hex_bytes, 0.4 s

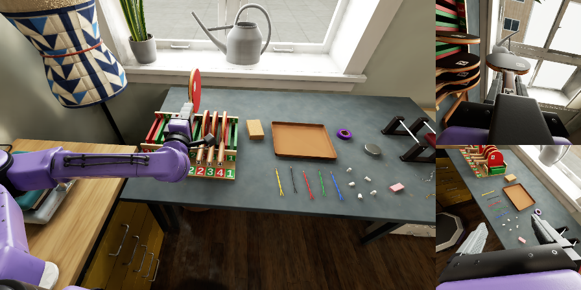R 560 318 212, -48 60 63, 49 -41 77, 94. L -90 373 487, 11 0 99, 0 -100 0, 27. Camera 639, 0 73 68, 100 0 0

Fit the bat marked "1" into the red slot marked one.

800800800800800800000BB562F7FA800800800D0C
